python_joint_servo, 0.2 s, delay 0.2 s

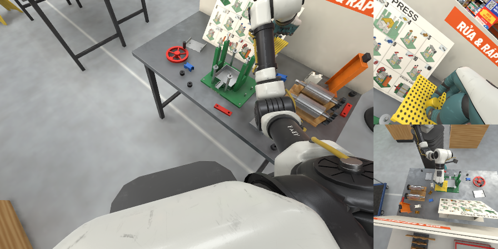R joints 43 26 81 -11 -93 44, 562 -514 229, 8 -10 -99, 50 -86 12, 5, tips 16 33 124, 16 60 125, 6 45 63, -10 43 56, -22 42 51. Torso joints 356. Base. Camera 70 -22 637, 44 -12 -89, -25 -97 0
arm.servo_j([0.747, 0.452, 1.416, -0.197, -1.618, 0.771])
arm.gripper.move(0.005)
arm.move_thumb(0.016, 0.033, 0.124)
arm.move_index(0.016, 0.060, 0.125)
arm.move_middle(0.006, 0.045, 0.063)
arm.move_ring(-0.010, 0.043, 0.056)
arm.move_little(-0.022, 0.042, 0.051)
torso.move(0.356)
base.move(0.000, 0.000, 0.000)

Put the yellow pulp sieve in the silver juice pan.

arm.servo_j([0.856, 0.243, 1.441, -0.376, -1.770, 0.715])
arm.gripper.move(0.000)
arm.move_thumb(0.018, 0.048, 0.119)
arm.move_index(0.019, 0.044, 0.119)
arm.move_ring(-0.011, 0.042, 0.056)
arm.move_little(-0.021, 0.041, 0.052)
